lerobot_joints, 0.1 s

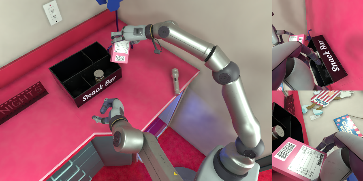R joints -2 36 47 9 33 -67, 756 -321 222, 64 -18 -75, 64 65 40, 82, tips 17 3 137, 27 101 138, 5 101 138, -11 28 71. L joints -27 26 101 -55 4 -41, 642 30 171, 85 13 -51, -6 99 14, 32, tips 16 -14 137, 26 -88 138, 6 -37 98, -11 -31 88. Camera 364 262 851, 25 -49 -84, -87 -50 3
{"right_j1.pos": -1.6, "right_j2.pos": 36.3, "right_j3.pos": 46.6, "right_j4.pos": 9.4, "right_j5.pos": 32.6, "right_j6.pos": -66.5, "right_grip.pos": 78, "right_thumb_x.pos": 17.1, "right_thumb_y.pos": 2.8, "right_thumb_z.pos": 137.1, "right_index_x.pos": 27.1, "right_index_y.pos": 100.9, "right_index_z.pos": 138.0, "right_middle_x.pos": 5.5, "right_middle_y.pos": 101.3, "right_middle_z.pos": 137.5, "right_ring_x.pos": -11.0, "right_ring_y.pos": 27.6, "right_ring_z.pos": 70.8, "left_j1.pos": -26.7, "left_j2.pos": 25.9, "left_j3.pos": 101.1, "left_j4.pos": -55.1, "left_j5.pos": 4.1, "left_j6.pos": -40.6, "left_grip.pos": 30, "left_thumb_x.pos": 16.4, "left_thumb_y.pos": -13.8, "left_thumb_z.pos": 136.9, "left_index_x.pos": 25.8, "left_index_y.pos": -88.1, "left_index_z.pos": 138.3, "left_middle_x.pos": 5.5, "left_middle_y.pos": -36.6, "left_middle_z.pos": 98.3, "left_ring_x.pos": -10.9, "left_ring_y.pos": -30.6, "left_ring_z.pos": 88.2}

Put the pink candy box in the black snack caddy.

{"right_j1.pos": -4.1, "right_j2.pos": 36.8, "right_j3.pos": 47.2, "right_j4.pos": 10.3, "right_j5.pos": 29.2, "right_j6.pos": -74.8, "right_grip.pos": 64, "right_thumb_x.pos": 20.2, "right_thumb_y.pos": 46.9, "right_thumb_z.pos": 131.1, "right_index_x.pos": 25.1, "right_index_y.pos": 76.3, "right_index_z.pos": 137.0, "right_middle_x.pos": 5.5, "right_middle_y.pos": 79.8, "right_middle_z.pos": 134.5, "right_ring_x.pos": -10.9, "right_ring_y.pos": 27.6, "right_ring_z.pos": 71.0, "left_j1.pos": -26.6, "left_j2.pos": 25.9, "left_j3.pos": 101.3, "left_j4.pos": -55.8, "left_j5.pos": 3.9, "left_j6.pos": -39.9, "left_grip.pos": 30, "left_thumb_x.pos": 16.4, "left_thumb_y.pos": -13.9, "left_thumb_z.pos": 136.9, "left_index_x.pos": 25.8, "left_index_y.pos": -87.9, "left_index_z.pos": 138.3, "left_middle_x.pos": 5.5, "left_middle_y.pos": -36.6, "left_middle_z.pos": 98.3, "left_ring_x.pos": -10.9, "left_ring_y.pos": -30.7, "left_ring_z.pos": 88.3}
